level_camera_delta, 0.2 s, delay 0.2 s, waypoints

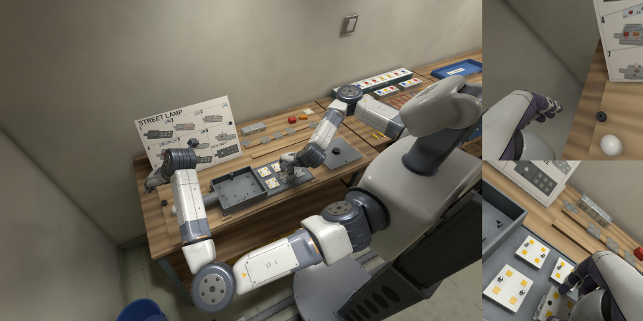R 164 787 666, -3 100 -1, -42 0 91, 18, tips 15 25 124, 15 71 125, 7 45 62, -10 43 56, -22 42 51. L -276 653 491, 0 100 0, 94 0 -35, 96, tips 15 12 123, 21 -106 124, 4 -106 125, -13 -107 122, -28 -104 102. Base. Camera 854, -3 72 69, 100 4 0

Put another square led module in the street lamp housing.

R499502499500500500485t501517495i502483495m500500500r500500500l500500500 L500500500500501499500 B500500500
